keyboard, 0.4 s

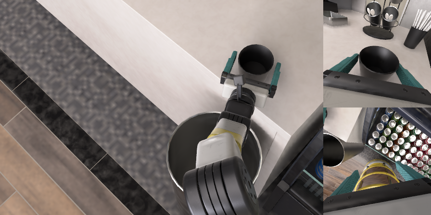R 421 914 269, 0 100 0, 100 0 1, 110. L 163 1124 592, 31 38 87, 94 0 -34, 110. Camera 1175, -8 92 38, 100 8 0

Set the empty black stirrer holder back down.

L> a12 r16 s34
